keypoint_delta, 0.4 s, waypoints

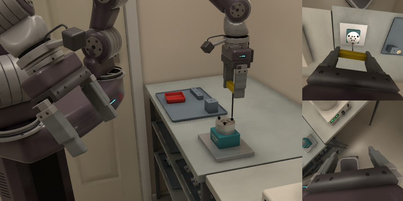R -109 223 433, 48 87 -10, -34 8 -94, 94. L 219 312 811, -1 100 0, -11 0 99, 75. Base. Camera 503, -3 38 92, 100 7 0

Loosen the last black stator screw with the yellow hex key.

R500500500 L500500502573501463426499536 B500500500
